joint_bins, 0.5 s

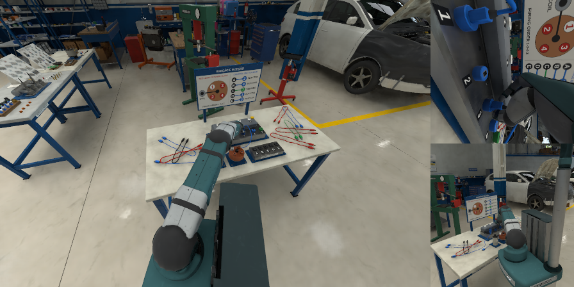R joints 106 72 53 -3 -53, -179 -794 900, -60 -34 -73, 41 -91 9, 11, tips 13 30 123, 15 67 125, 6 45 64. Torso joints 673. Base. Head -85 45. Camera -53 91 1628, 6 -71 -71, -100 -9 0

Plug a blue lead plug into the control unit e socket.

125 94 155 134 128 31 129 128 129 128 128 128 128 126 131 128 128 128 128 128 128
